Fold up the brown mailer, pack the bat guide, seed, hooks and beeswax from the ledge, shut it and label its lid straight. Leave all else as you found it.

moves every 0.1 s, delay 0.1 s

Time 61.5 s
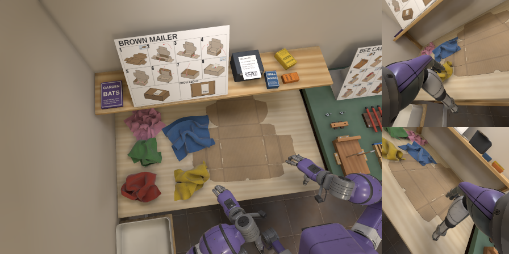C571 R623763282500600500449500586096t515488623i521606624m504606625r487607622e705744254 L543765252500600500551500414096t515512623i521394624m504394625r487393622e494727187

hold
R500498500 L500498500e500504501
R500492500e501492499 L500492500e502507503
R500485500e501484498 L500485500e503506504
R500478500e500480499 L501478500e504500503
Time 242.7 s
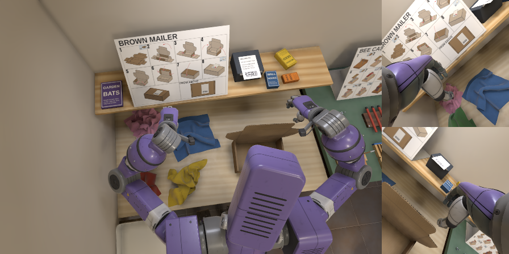C571 R607716336506599510474492596044t515517624i521576625m504576626r487576622e656719275 L485716324491599508499508400044t515483624i521423625m504424625r487423622e440721271

hold
hold
Lt500503501i500495500m500499500
Lt500518501i500479498m500487500r500494500
Lt499535496i500466493m500469496r500478498
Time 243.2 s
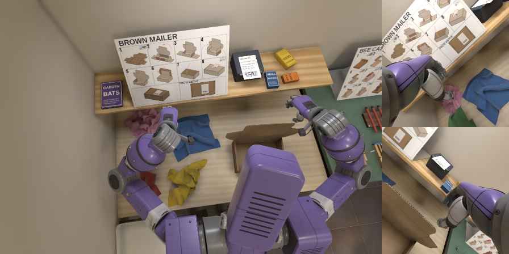C571 R606716336506599509474493596044t515517624i521576625m504576626r487576622e656719275 L484716324491599508499508400045t515483624i521422625m504423625r487423622e440721271

Lt500545485i500459486m500455487r500464493
Lt499535484i500467484m500460484r500458486
Lt498520486i500480488m500476487r500470487
Lt500507493
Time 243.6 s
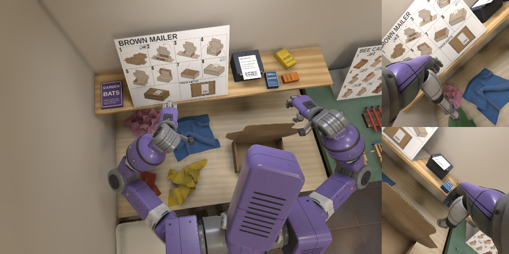C571 R606716336506599509474493596044t515517624i521576625m504576626r487576622e656719275 L484716324491599508499507400096t515523618i521383616m504386618r487395618e440721271

Lt501503496r500492494
Lt501499500i500502501m500501501r500500501
L489493508498496503500t500497503i500501501m500501500r500502503e495485499
L473484519496491507500t500495504i500503502m500501501e491466498
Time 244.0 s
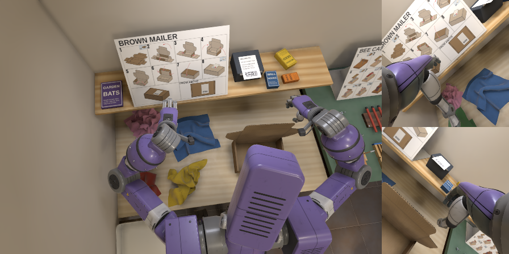C571 R606716336506599509474493596044t515517624i521576625m504576626r487576622e656719275 L484716324491599508499508400096t515535607i521371607m504370609r487371606e440721271

L463478525495488509500t500498503i500503503m500503503r500502501e492456498
L459477526495487509500t500499500i500501501m500500501e495456497
L457481524497488508500t500502498m500500501e494461492
L454486521498491508500t500499500i500501501m500501501e493467489
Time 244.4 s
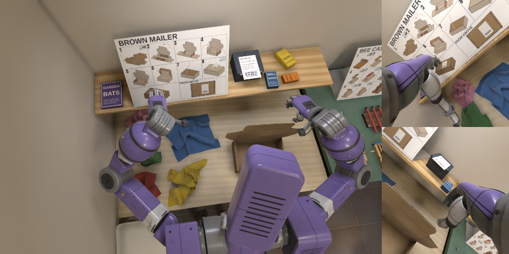C571 R606716336506599509473493596044t515517624i521576625m504576626r487576622e656719275 L470708333480598498514501401096t515532611i521374610m504373611r487375609e437704270

L449492517498494507500t500495504i500505503m500503502e492480488
L449497514499497506500t500499502i500502502e492492490
L449501513500498505500t500497502i500502501m500502501
L449502513500498505500t500503498i500499500
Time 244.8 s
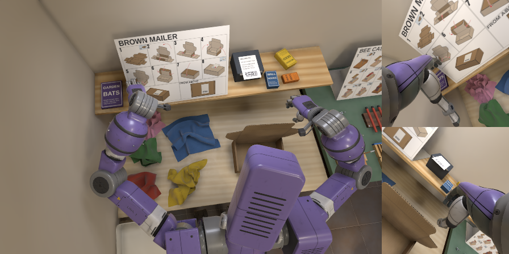C571 R606716336506599510474492596044t515517624i521576625m504576626r487576622e656719275 L449704340471595492524499403096t515529613i521376612m504374612r487375609e435695266

L451507516t500501499
L454512522501501499500
L461519528502504493500
L468526532503506488500
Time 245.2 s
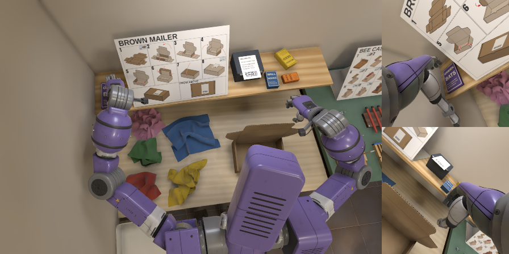C571 R606716336506599510474492596044t515517624i521576625m504576626r487576622e656719275 L428706347469595491525499403096t515531611i521375612m504375613r487375609e434696265

L474529532504507487500
L477528532504507487500
L483523526504506489500
L492513514
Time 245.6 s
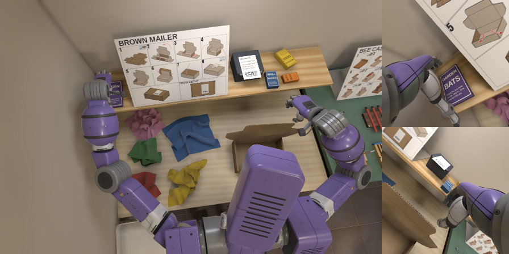C571 R606716336506599510474492596044t515517624i521576625m504576626r487576622e656719275 L417717360486599497516499401096t515531611i521375612m504375613r487375609e439698271

hold
L501500501501500500500
L500500501
hold
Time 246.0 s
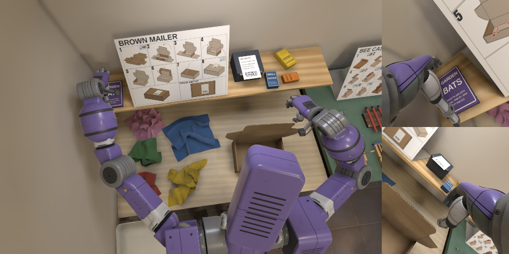C571 R606716336506599510473492596044t515517624i521576625m504576626r487576622e656719275 L414721364491600499514501401096t515531611i521375612m504375613r487375609e442698274

hold
hold
hold
L501500500
L501499500
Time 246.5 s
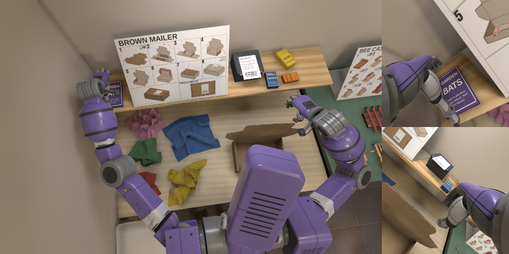C571 R606716336506599509474493596044t515517624i521576625m504576626r487576622e656719275 L415721364491600500514501401096t515531611i521375612m504375613r487375609e442698274

hold
hold
hold
L500512500500499500500
L499523499
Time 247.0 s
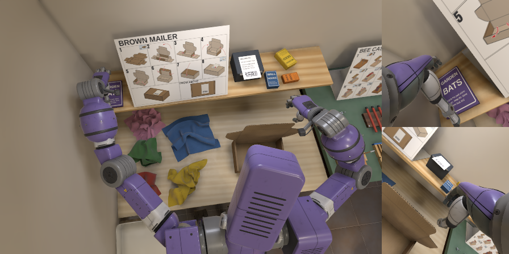C571 R606716336506599509474493596044t515517624i521576625m504576626r487576622e656719275 L415720364491600500514501401096t515531611i521375612m504375613r487375609e442698274

L498529499500498500500
L499526500
L500516500500499500500
hold
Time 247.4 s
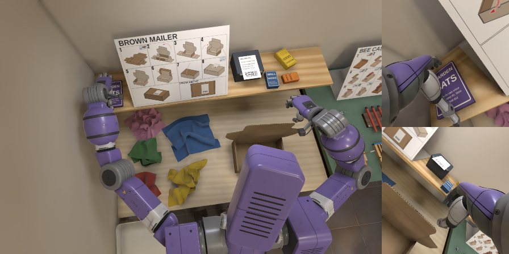C571 R606716336506599509473493596044t515517624i521576625m504576626r487576622e656719275 L414731364491600500516501401096t515531611i521375612m504375613r487375609e439704272

hold
Lt500498501i500504503m500502502r500502502
Lt500496503i500506505m500505504r500504504
Li500506505r500504504
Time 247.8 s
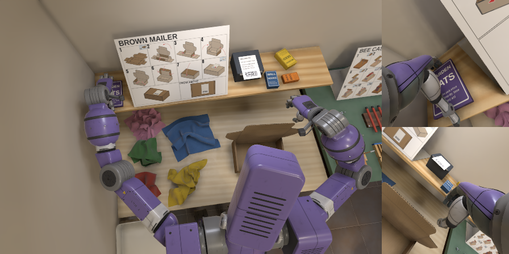C571 R606716336506599509474493596044t515517624i521576625m504576626r487576622e656719275 L414732364491600499517501401096t515531612i521376613m504376613r487375609e438705271

Li500507504m500505504r500505504
Lt500501500i500503501m500505504r500506504
L500501500t500504497m500505503r500506504
Lt500503498m500506504r500506504
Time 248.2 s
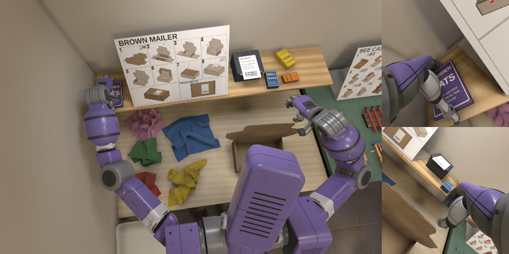C571 R606716336506599509474493596044t515517624i521576625m504576626r487576622e656719275 L414732364491600500517501401096t515528614i521382617m504382618r487381615e438705271

Lm500506503r500501500
Lm500507504
Li500499500m500508504
hold
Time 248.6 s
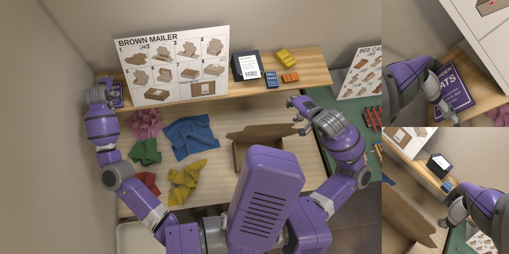C571 R606716336506599509474493596044t515517624i521576625m504576626r487576622e656719275 L415732364491600500516502401096t515531612i521383617m504383621r487384616e438705271

Lm500509504
Lm500510504
Lm500511503
Lm501511503
Lm501511502
hold
Lt500499500i500502501m500505501r500499500
Lt500494504i500506503m500507502r500501500
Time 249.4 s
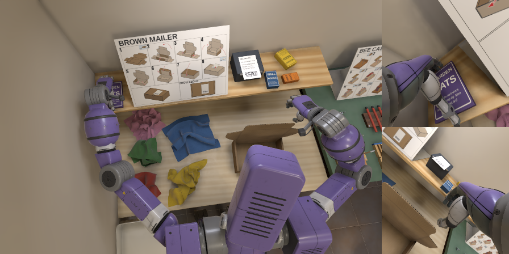C571 R606716336506599509474493596044t515517624i521576625m504576626r487576622e656719275 L415731364491600501516503401096t515531612i521382617m504387623r487384616e438705271

Lt500487507i500509504m500509502r500502501
Lt500485507i500510503m501511502
L499499499t500488505i500509503m501513502
L500493500i499511504m500516503r500502501
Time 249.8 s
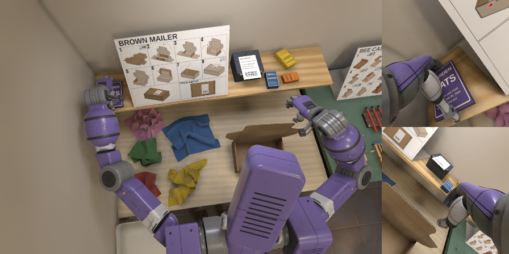C571 R606716336506599510473492596044t515517624i521576625m504576626r487576622e656719275 L415731364491600501516502401096t516526616i521385618m504385623r487384616e438705271

L500480497t498492503i499512504r500503501
L501472493t495492503
L500477494
Lt494493502i500513505m501517503r501502501
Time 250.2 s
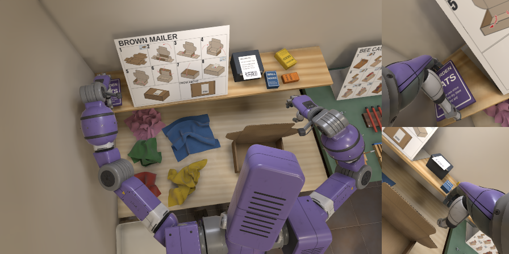C571 R606716336506599510473492596044t515517624i521576625m504576626r487576622e656719275 L415723362491600500517501401096t517525617i521385618m503385623r487385616e439702271

L500499500
hold
L501497497t495494501r501503501
L506483486499498505500
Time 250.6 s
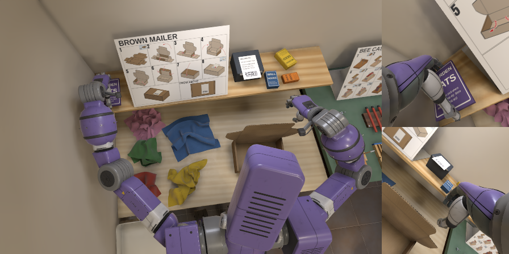C571 R606716336506599509474493596044t515517624i521576625m504576626r487576622e656719275 L415722362491600499517501401096t516525617i521385618m504385623r488385616e439701271

L512468475498497510500t494495501i500514505r500504502
L517461468497496512500e486488482
L520462468497496512500e490485486
L528469471497498508500
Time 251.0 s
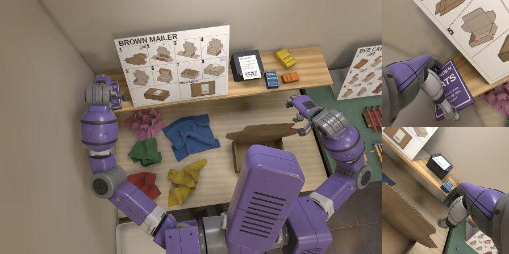C571 R606716336506599509474493596044t515517624i521576625m504576626r487576622e656719275 L419711353480598497520501402096t516524617i521385618m504385623r488385617e434699265

L538478474498500504500
L547488479499501501500t495496501m501518503r501505502
L550495484500502498500
L552500486500503496500
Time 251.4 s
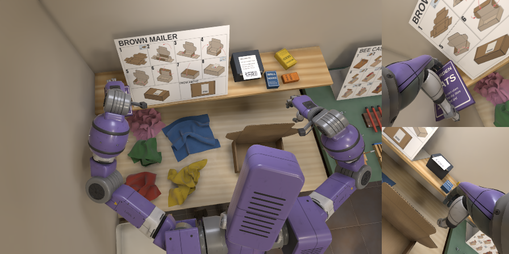C571 R606716336506599509474493596044t515517624i521576625m504576626r487576622e656719276 L436701341472596495521501402096t515525617i521385619m504385623r488385617e432696262

L553503486500504496500e503499505
L551507485499505495500
L551511483499507493500t497495501
L549515482500508492500
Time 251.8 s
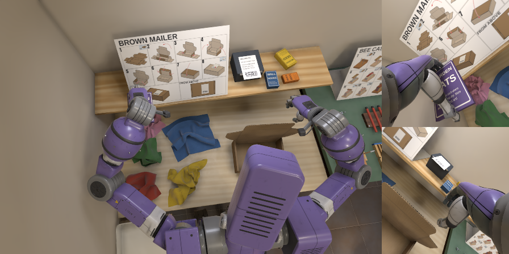C571 R606716336506599509474493596044t515517624i521576625m504576626r487576622e656719276 L458703335477597497515500401096t515525617i522385619m504385623r488385617e433697263

L547517481500508492500
L546518481500509492500
L544518483500508492500i500515505m500518503r500505502
L527511490500505494500
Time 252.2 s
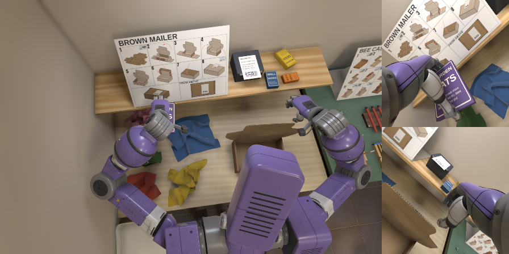C571 R606716336506599509473493596044t515517624i521576625m504576626r487576622e656719276 L478711328487599500502500400096t516525617i522385619m504385623r488385617e433701264

L511504496
hold
hold
hold
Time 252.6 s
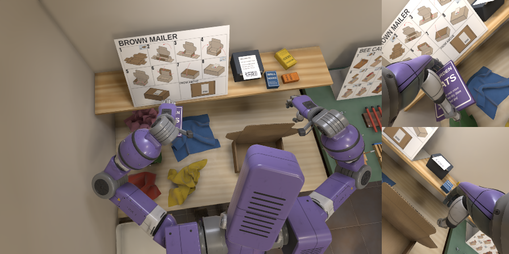C571 R606716336506599509473493596044t515517624i521576625m504576626r487576622e656719276 L483713326491600500499500400096t517525617i522385619m504385623r488386617e433703265

B500497500
B500492500
B500487500
B500482500
B501477500
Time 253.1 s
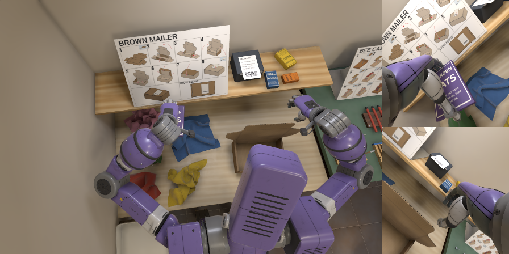C571 R609716336506599509474493596044t515517624i521576625m504576626r487576622e659719276 L486713326492600500499500400096t517525617i522385619m504385623r488386617e436703266

B501472500
B501469500
B501466500
B501464500
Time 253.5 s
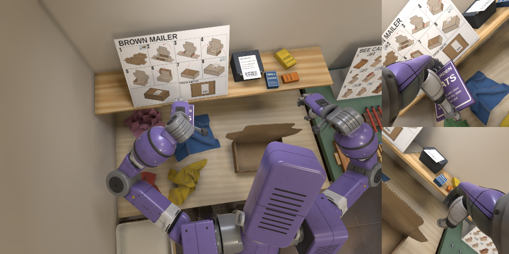C571 R618716338506599509474493596044t515517624i521576625m504576626r487576622e669719278 L495713328492600500499500400096t517525617i522385619m504385623r488386617e447703267

B501464500
B501464500
B501463500
B500465500
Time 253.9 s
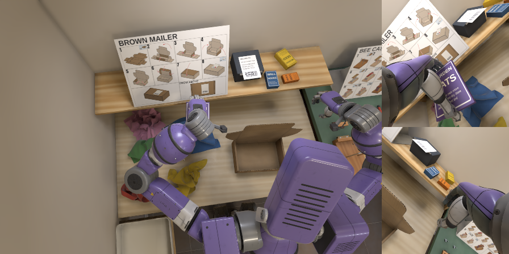C571 R635716341506599509473493596044t515517624i521576625m504576626r487576622e685719280 L512713331492600500499500400096t517525617i522385619m504385623r488386617e463703270

B500467500
B501469500
B501472500
B501477500
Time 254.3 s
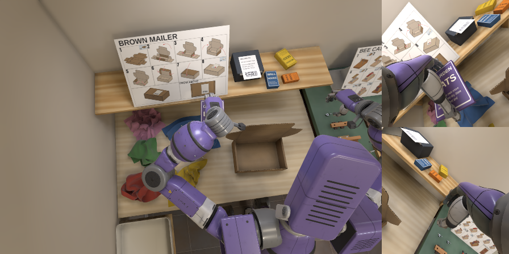C571 R650716343506599510473492596044t515517624i521576625m504576626r487576622e699719282 L527713333492600500499500400096t517525617i522385619m504385623r488386617e477703272

B500482500
B500487500
B500492500
hold
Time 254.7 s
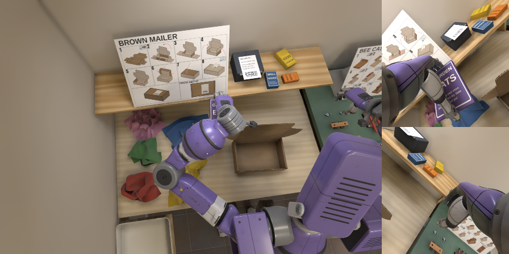C571 R658716344506599509473493596044t515517624i521576625m504576626r487576622e707719284 L535713334491600500499500400096t517525617i522385619m504385623r488386617e485703273

hold
B500499500
B500498500
B500496500
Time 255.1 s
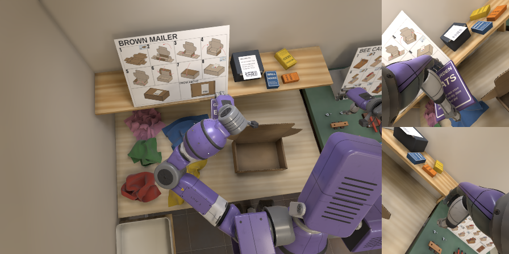C571 R659716344506599509473493596044t515517624i521576625m504576626r487576622e708719284 L535713334492600500499500400096t517525617i522385619m504385623r488386617e486703274

Lt495494501r501504502 B500495500
B500494500
B500494500
B500493500
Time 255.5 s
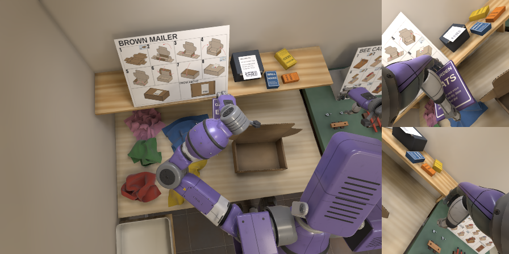C571 R660716345506599509474493596044t515517624i521576625m504576626r487576622e710719284 L537713334492600500499500400096t517525617i522385619m504385623r488385618e488703274

Lr501506502 B501493500
B501492500
B500491500
B500490500
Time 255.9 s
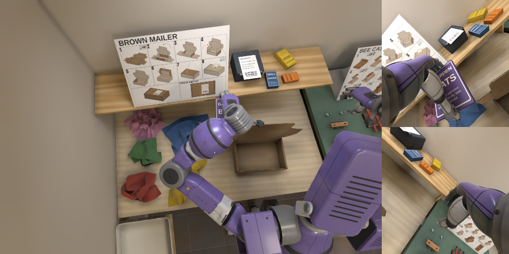C571 R664716345506599509474493596044t515517624i521576625m504576626r487576622e713719285 L541713335492600500499500400096t517524617i522385619m504385623r488385618e491703274

B500490500
B500490500
B500490500
B501490500
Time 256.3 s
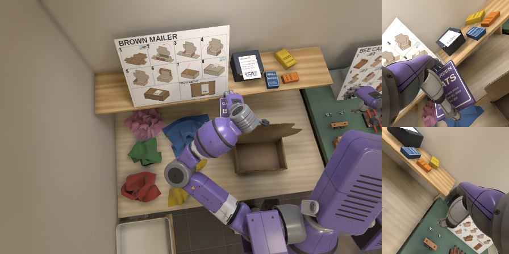C571 R668716346506599509474493596044t515517624i521576625m504576626r487576622e717719285 L544713335492600500499500400096t517524617i522385619m504385623r488386618e495703275

B501489500
B500489500
B500489500
B500489500
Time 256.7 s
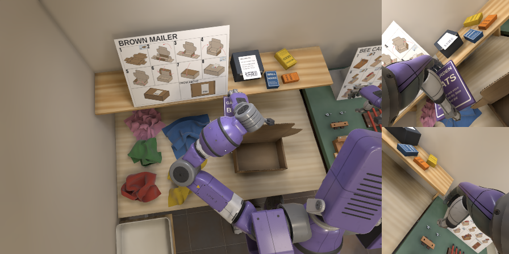C571 R672716347506599509474493596044t515517624i521576625m504576626r487576622e722719286 L549713336492600500499500400096t517524617i522385619m504385623r488386618e500703276

B500489500
B500489500
B500490500
B500491500
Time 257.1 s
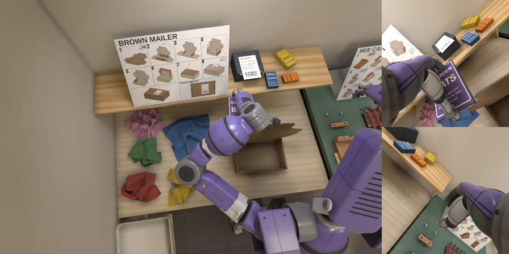C571 R677716347506599509474493596044t515517624i521576625m504576626r487576622e726719287 L554713337492600500499500400096t517524617i522385619m504385623r488386618e504703276

B501491500
B501491500
B500492500
B500493500
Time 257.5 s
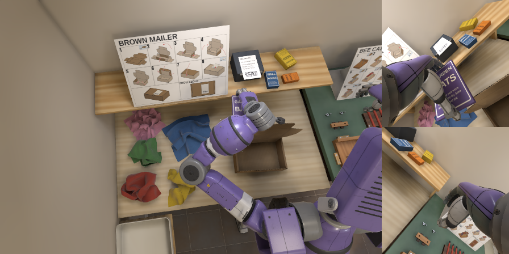C571 R681716348506599509473493596044t515517624i521576625m504576626r487576622e730719287 L558713338492600500499500400096t517524617i522385619m504385623r488386618e508703277

B500494500
B500494500
B500495500
B500496500
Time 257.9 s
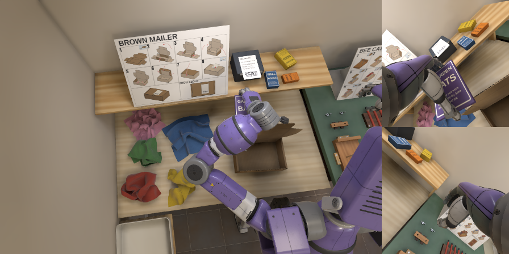C571 R684716348506599509474493596044t515517624i521576625m504576626r487576622e733719288 L561713338492600500499500400096t517524617i522385619m504385623r488386618e511703277

hold
B500498500
hold
hold
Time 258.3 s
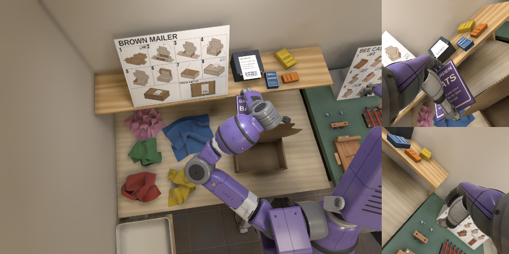C571 R685716349506599509474493596044t515517624i521576625m504576626r487576622e734719288 L562713338492600500499500400096t517524617i522385619m504385623r488386618e512703278

hold
hold
hold
hold
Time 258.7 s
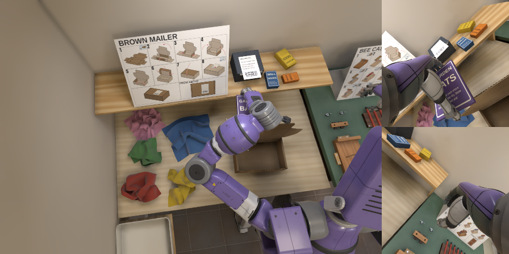C571 R685716349506599509474493596044t515517624i521576625m504576626r487576622e734719288 L562713338492600500499500400096t517524617i522385619m504385623r488386618e512703278

hold
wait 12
L507501489498508499500
L514502477496515498500
L516503472496518498500
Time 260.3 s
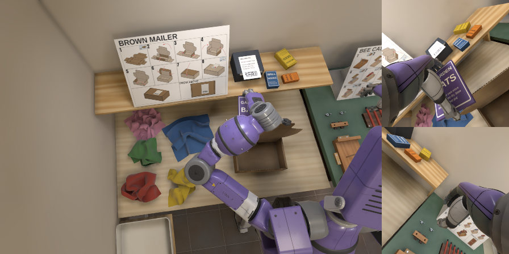C571 R685716349506599509473493596044t515517624i521576625m504576626r487576622e734719288 L564713335492600499492499400096t517524617i522385619m504385623r488386618e512704277

L516503472495519497500
L517503473495519497500
L517503473495519497500
L516503473495519497500
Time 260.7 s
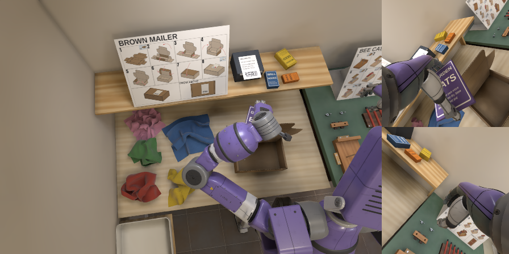C571 R685716349506599509473493596044t515517624i521576625m504576626r487576622e735719288 L570714325495600495468494405096t517524617i522385619m504385623r488386618e510706274

L516502473495519497500
L517503473494519498500
L517503473495519498500
L515505476495519497500
